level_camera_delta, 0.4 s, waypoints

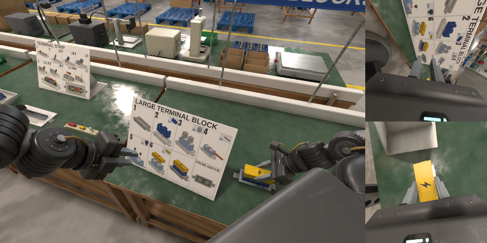R 296 621 323, -51 85 18, 33 0 94, 41. L -151 430 271, 49 77 42, 58 -64 51, 22. Head -29 46. Camera 1512, 0 72 70, 100 0 0

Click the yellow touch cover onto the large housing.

R500500500500499499517 L500500500 E501500
